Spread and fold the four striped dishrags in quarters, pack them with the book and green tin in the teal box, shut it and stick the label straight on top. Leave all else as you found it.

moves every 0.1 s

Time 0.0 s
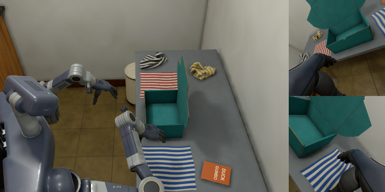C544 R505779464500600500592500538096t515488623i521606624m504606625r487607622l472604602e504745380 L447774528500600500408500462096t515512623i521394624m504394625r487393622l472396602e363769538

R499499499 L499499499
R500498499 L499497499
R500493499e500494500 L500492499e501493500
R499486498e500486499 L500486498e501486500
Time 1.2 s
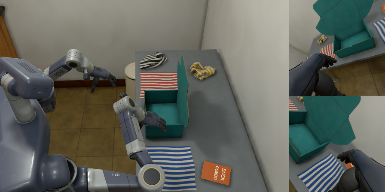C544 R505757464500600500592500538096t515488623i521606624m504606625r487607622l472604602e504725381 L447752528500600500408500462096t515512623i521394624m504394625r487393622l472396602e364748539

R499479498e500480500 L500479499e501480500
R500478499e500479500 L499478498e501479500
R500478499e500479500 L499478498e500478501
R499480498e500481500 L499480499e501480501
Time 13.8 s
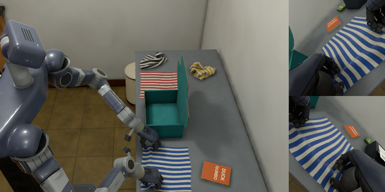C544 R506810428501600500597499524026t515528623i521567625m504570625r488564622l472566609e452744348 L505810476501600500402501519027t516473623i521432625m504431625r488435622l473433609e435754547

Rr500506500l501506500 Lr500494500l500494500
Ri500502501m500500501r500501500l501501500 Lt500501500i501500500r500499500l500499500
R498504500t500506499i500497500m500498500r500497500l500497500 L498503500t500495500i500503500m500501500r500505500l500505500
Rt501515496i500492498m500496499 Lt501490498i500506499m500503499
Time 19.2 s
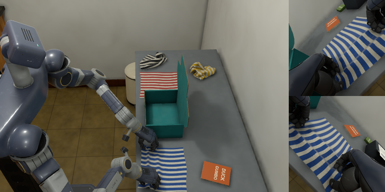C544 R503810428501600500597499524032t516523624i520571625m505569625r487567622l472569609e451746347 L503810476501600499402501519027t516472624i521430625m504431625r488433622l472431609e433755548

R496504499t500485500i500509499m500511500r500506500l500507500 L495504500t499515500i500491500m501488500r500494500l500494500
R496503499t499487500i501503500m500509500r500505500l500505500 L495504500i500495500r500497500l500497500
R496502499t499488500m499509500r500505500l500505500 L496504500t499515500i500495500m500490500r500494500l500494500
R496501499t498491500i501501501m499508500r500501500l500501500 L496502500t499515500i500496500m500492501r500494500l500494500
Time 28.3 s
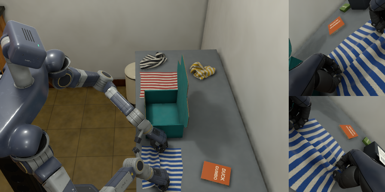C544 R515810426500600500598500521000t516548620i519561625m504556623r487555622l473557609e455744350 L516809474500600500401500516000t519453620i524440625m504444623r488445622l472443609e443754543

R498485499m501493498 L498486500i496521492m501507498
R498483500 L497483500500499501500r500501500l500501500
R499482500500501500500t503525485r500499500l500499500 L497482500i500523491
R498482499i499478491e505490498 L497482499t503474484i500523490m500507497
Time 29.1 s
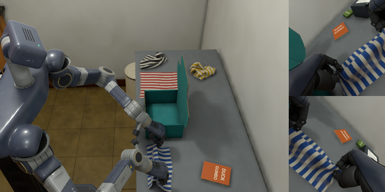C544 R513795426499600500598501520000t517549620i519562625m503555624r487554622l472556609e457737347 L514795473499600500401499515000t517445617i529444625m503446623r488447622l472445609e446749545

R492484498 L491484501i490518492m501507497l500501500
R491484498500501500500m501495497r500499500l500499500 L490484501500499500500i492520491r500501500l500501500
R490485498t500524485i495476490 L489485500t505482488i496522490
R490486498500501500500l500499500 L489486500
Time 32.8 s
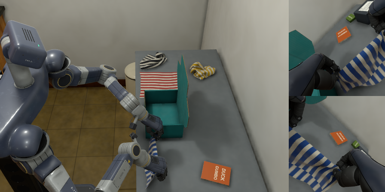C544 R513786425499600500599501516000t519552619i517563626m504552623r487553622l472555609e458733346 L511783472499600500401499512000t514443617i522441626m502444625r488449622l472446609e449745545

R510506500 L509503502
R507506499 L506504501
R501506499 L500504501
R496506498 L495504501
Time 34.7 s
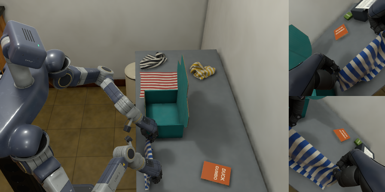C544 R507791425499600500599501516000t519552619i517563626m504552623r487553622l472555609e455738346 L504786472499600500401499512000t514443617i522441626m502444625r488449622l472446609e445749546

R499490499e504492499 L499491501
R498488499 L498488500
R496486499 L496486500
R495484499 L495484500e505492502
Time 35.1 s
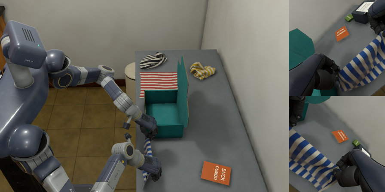C544 R506785425499600500599501516000t519552619i517563626m504552623r487553622l472555609e456735345 L503781472499600500401499512000t514443617i522441626m502444625r488449622l472446609e446747546

R494483499 L494484500e506491502
R492484499 L492484500
R488486499 L488486500
R485487499 L485487500
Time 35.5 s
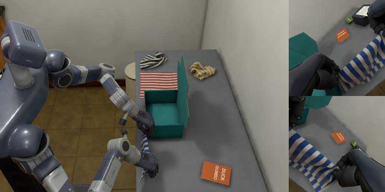C544 R502778425499600500599501516000t519552619i517563626m504552623r487553622l472555609e457733344 L499775472499600500401499512000t514443617i522441626m502444625r488449622l472446609e448744547

R481489499 L481489500
R478491499e499496497 L478491500
R478494499 L477494500
R479499499 L478499500
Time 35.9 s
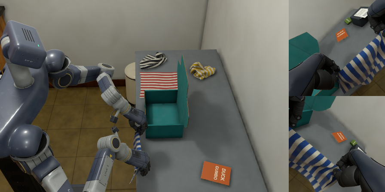C544 R493775425500600500599500516000t519552619i517563626m504552623r487553622l472555609e456732343 L490771472499600500401499512000t514443617i522441626m502444625r488449622l472446609e446745548

R480508499 L481508500e492504503
R483515499 L484515500
R491517499 L491516500
R501516499 L501515500
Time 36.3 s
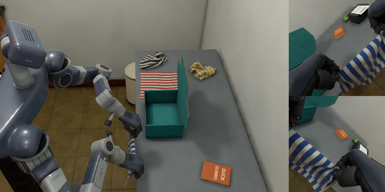C544 R487781425500600500599500516000t519552619i517563626m504552623r487553622l472555609e453735342 L485777472499600500401499512000t514443617i522441626m502444625r488449622l472446609e442748549

R512514500 L512513501
R520512500e503499502 L519511501
R522508500 L522508501
R521505500 L522505501
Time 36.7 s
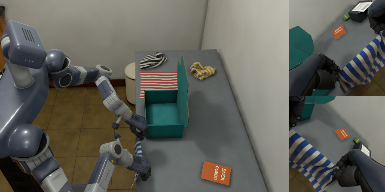C544 R496785425499600500599501516000t519552619i517563626m504552623r487553622l472555609e454736343 L493782472499600500401499512000t514443617i522441626m502444625r488449622l472446609e442748548

R521503500 L522502501e508494498
R522501500 L521501501e509493498
R522501500 L522501501
R522502500 L523501502
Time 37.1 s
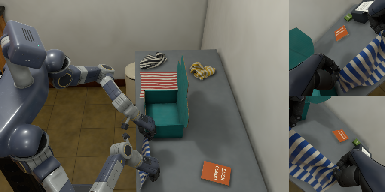C544 R505786425499600500599501516000t519552619i517563626m504552623r487553622l472555609e456735345 L503783472499600500401499512000t514443617i522441626m502444625r488449622l472446609e446746547

R522502500 L522501501
R521502500e508495506 L520501501
R519501500 L519501501
R516501500 L517500502
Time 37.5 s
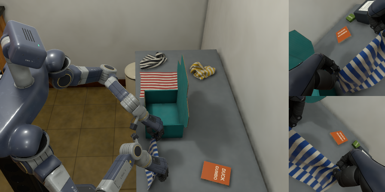C544 R514787425499600500599501516000t519552619i517563626m504552623r487553622l472555609e459733347 L512783472499600500401499512000t514443617i522441626m502444625r488449622l472446609e449745545

R513501500 L514500501
R511501500 L511500501e506495498
R509501500 L509501501
R507501499 L506501501
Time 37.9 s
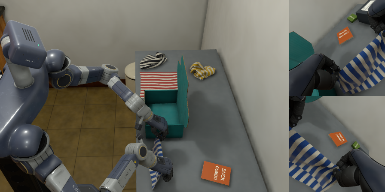C544 R519787426499600500599501516000t519552619i517563626m504552623r487553622l472555609e460733349 L516784472499600500401499512000t514443617i522441626m502444625r488449622l472446609e451743544

L503500501
hold
L500499500
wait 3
R498500499 L498499501
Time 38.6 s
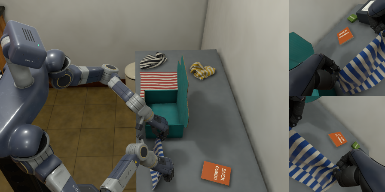C544 R519787426499600500599501516000t519552619i517563626m504552623r487553622l472555609e461733349 L517784472499600500401499512000t514443617i522441626m502444625r488449622l472446609e452743544

R497500499 L497499501
R495501499 L495500500
R494501499 L494500500
R492501500 L493501500
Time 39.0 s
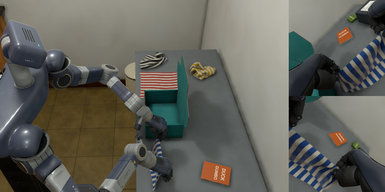C544 R518787426499600500599501516000t519552619i517563626m504552623r487553622l472555609e460734348 L515784472499600500401499512000t514443617i522441626m502444625r488449622l472446609e451744544

R491501500 L492501501
R491502499 L490501501
R490503499 L490502500
R488505499e498500498 L490504500
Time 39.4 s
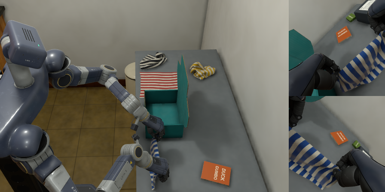C544 R514788426499600500599501516000t519552619i517563626m504552623r487553622l472555609e458735347 L511785472499600500401499512000t514443617i522441626m502444625r488449622l472446609e449746545

R489507499e497502498 L490505500
R492507499 L493506500
R496508499 L497507500
R502508500 L502508500
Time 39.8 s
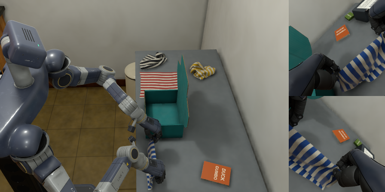C544 R510792425499600500599501516000t519552619i517563626m504552623r487553622l472555609e457736347 L508787472499600500401499512000t514443617i522441626m502444625r488449622l472446609e447747545

R506508500 L507508501
R508507500 L509508501
R508507500 L509507500e504498498
R508506500 L509507501
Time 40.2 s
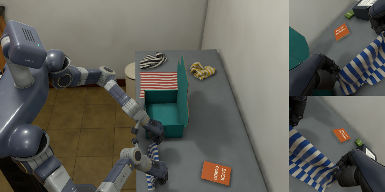C544 R514795426499600500599501516000t519552619i517563626m504552623r487553622l472555609e457738348 L512791472499600500401499512000t514443617i522441626m502444625r488449622l472446609e447748544

R508505499 L509506501
R508505500 L509506500
R508505500 L509506500
R508505500 L509506501
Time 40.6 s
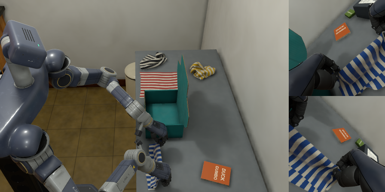C544 R518797426499600500599501516000t519552619i517563626m504552623r487553622l472555609e458738350 L516794472499600500401499512000t514443617i522441626m502444625r488449622l472446609e449748543

R508505500 L509506501
R507506500e505498504 L508507501
R507506500e504498503 L508508500
R507505499 L508508500
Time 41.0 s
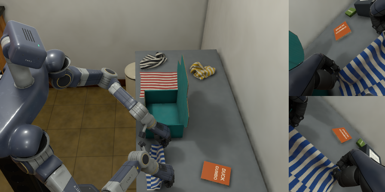C544 R521800426499600500599501516000t519552619i517563626m504552623r487553622l472555609e460738351 L520798472499600500401499512000t514443617i522441626m502444625r488449622l472446609e450748541

R506505500 L507508501
R506506500 L507508501
R506506500 L506508500
R505506500 L505508500
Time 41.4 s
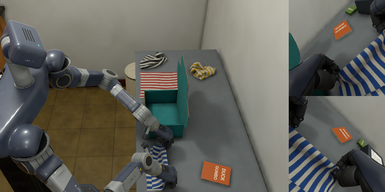C544 R524803426499600500599501516000t519552619i517563626m504552623r487553622l472555609e460739353 L524802473499600500401499512000t514443617i522441626m502444625r488449622l472446609e451749540

R504507499 L505508501e503499497
R503506500 L504508501e503499498
R502506500 L503507500
R502505500 L502506500
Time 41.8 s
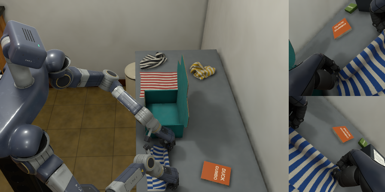C544 R526806426499600500599501516000t519552619i517563626m504552623r487553622l472555609e461740354 L526805473499600500401499512000t514443617i522441626m502444625r488449622l472446609e451749538

R501504499 L502504500
R500503499 L501503500
R500502500 L500503500
hold
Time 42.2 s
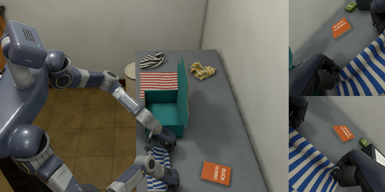C544 R527808426499600500599501516000t519552619i517563626m504552623r487553622l472555609e461741355 L527807473499600500401499512000t514443617i522441626m502444625r488449622l472446609e452750538

hold
hold
R499500500 L499501501
R499502499 L499503500
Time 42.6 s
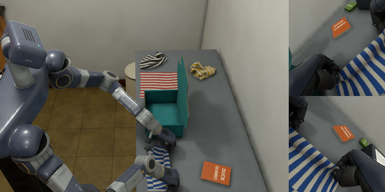C544 R527808426499600500599501516000t519552619i517563626m504552623r487553622l472555609e461741355 L527808473499600500401499512000t514443617i522441626m502444625r488449622l472446609e451750538

R499503499t501520488i503476491m501496498 L499504500t505486491i497521491m502509496r500499500
Rt499506497i503483495m501501500r500503500l500503500 Lt503499499i498513495m501504498r500496500l500497500
R498500500t496489504i502492498m500505502r500505500l500506500 Lt502516506i500504499m502499500r500493500l500493500
Rt494483505i500496499m500507503r500506500l500506500 Lt502522508i501500500m502497501r500493500l500493500
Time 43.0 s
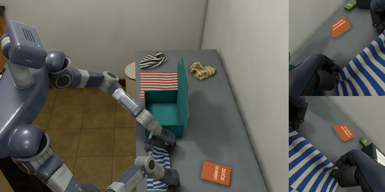C544 R527809426499600500599501516000t519546621i521561626m504555624r487557621l472559609e460742355 L527809473499600500401499512000t514445617i523440626m502442625r488444622l472442609e451751537

Rt493482505i500496499m500507502 Lt502526508i498500499m502497500
Rt496487503 L498499500t502524507m502499500
Rt499497501m500501500 Lt501515502
Lt501509501
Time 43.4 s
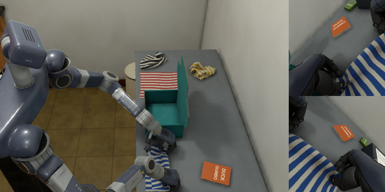C544 R527809426499600500599501516012t514532625i521559625m504560625r487560622l472562609e460742355 L527809473499600500401499512018t516473626i520441625m505440626r488440622l472439609e451751537

Rt501500499i500503500m500502500r500503500l500503500 Lt500507500i500497501m499498500r500497500l501497500
R499500500 Lt500504500
Lt500501499
Lt500498500l500499500
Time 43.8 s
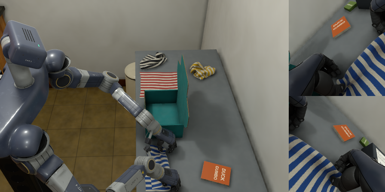C544 R527809426499600500599501516015t515532624i521562625m504562625r487563622l472565609e460742355 L527809473499600500401499512024t516477625i520438626m504438625r487438622l473436609e451751537

R498500500t500497500i500503500m500503500r500503500l500503500 Lt499496499i501497500m500497500r500497500l500497500
R498501500i500503500 Lt499495500
hold
Lt500498500
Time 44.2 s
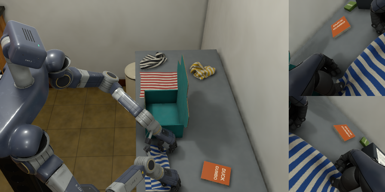C544 R526810426499600500599501516020t515530624i521564625m504565625r487565622l472567609e460742355 L527809473499600500401499512022t515472625i521435626m504435626r487435622l473433609e451751537

R499500500t500495500i500503500m500503500r500503500l500503500 Lt500502500i500497500m500497500r500497500l500497500
Ri500503500 L499500500
R498500500t501494501
hold
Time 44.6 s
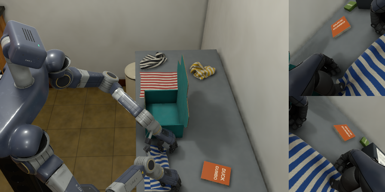C544 R526810426499600500599501516027t515526624i521567625m504568625r487568622l472570609e460742355 L527809473499600500401499512027t515474625i521433626m504433626r487432622l473430609e451751537

hold
Lt500500499
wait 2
Rt500496500i500503500m500503500r500503500l500503500 Lt500503500i500497500m500497500r500497500l500497500
Rt500495500
R499499500
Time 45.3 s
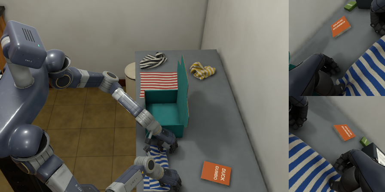C544 R526810426499600500599501516033t515522624i521570625m504570625r487571622l472573609e460742355 L527809473499600500401499512031t515476624i521430626m504430626r487429622l473428609e451751537

Ll500499500
R499500500t500495500i500503500m500503500r500503500l500503500 Lt500504500i500497499m500497499r500497500l500496500
R498500500 L498499500
Lm500498500
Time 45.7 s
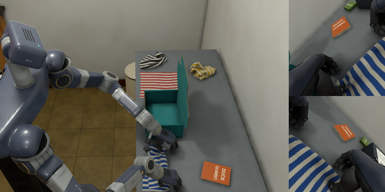C544 R526810426499600500599501516040t515518624i521573625m504573625r487574622l472575609e460742355 L526809473499600500401499512037t515479624i521427625m504427625r487427622l473424609e451751537

L499500500t500501500
R499500500t500496500i500503500m500503500r500503500l500503500 L499500500t500503500i500497500m500497500r500497500l500497500
hold
hold
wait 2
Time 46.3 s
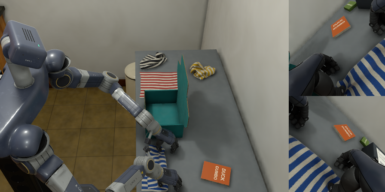C544 R526810426499600500599501516046t515515624i521576625m504576625r487577622l472578609e460742355 L526809473499600500401499512043t515482624i522424625m504424625r487424622l473421609e451751538

Rt501499500
Rt501500500
hold
R498500500t500501500
hold
R499500500t500501501
hold
Rt501501501
Rt501501500
hold
R499499500 L499498500
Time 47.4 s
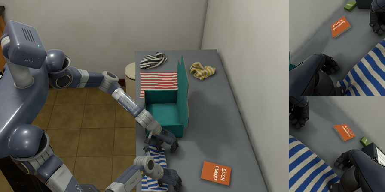C544 R526810426499600500599501516044t515517625i521576625m504576625r487577622l472578609e460742355 L526809473499600500401499512043t515482624i522424625m504424625r487424622l473421609e451751537

R499495500t501501500 L499495500
R500489500t500501500 L499490500
R499484500500499499500 L499487500
R499483499 L498484500
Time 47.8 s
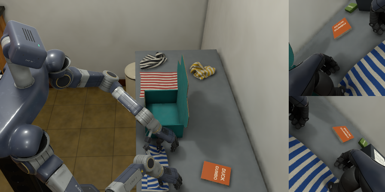C544 R526805426500600500599500517044t515517625i521576625m504576625r487577622l472578609e460741354 L526806473499600500401499512043t515482624i522424625m504424625r487424622l473421609e451750538

R499482499500499500500 L498481500
R498483500500497500500e504489497 L498477501
R497484501500494500500e503488495 L495473501
R496485501500491500500e501488493 L491471502
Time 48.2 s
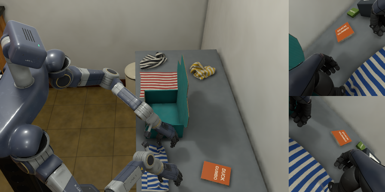C544 R525798426500600500598500522044t515517625i521576625m504576625r487577622l472578609e461737351 L525796473499600500401499512043t515482624i522424625m504424625r487424622l473421609e452747540

R494486502500488500500e500488492 L488469503
R494488502500486499500e499488491 L486470504
R493490502500485500500 L485472504e500488510
R493493502500485500500 L485475505
